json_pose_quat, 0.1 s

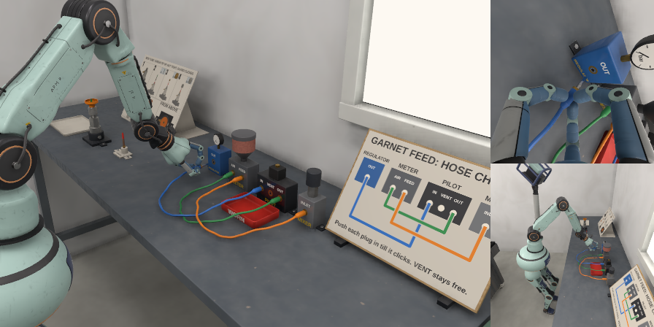R 552 186 892, 68 3 -73, 40 -85 34, 11, tips 0 -16 132, 10 5 131, -11 7 133. Base. Camera -89 -1036 1533, 51 75 -42, 83 -56 0
{"arm": {"position": [0.552, 0.186, 0.892], "rotation": [0.086, 0.893, 0.261, 0.357], "gripper": 0.011, "thumb": [0.000, -0.016, 0.132], "index": [0.010, 0.005, 0.131], "middle": [-0.011, 0.007, 0.133]}, "base": [0.000, 0.000, 0.000]}

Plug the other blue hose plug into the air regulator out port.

{"arm": {"position": [0.564, 0.187, 0.892], "rotation": [0.089, 0.888, 0.254, 0.374], "gripper": 0.000, "thumb": [0.000, -0.009, 0.127], "index": [0.010, 0.005, 0.132], "middle": [-0.004, -0.002, 0.126]}}
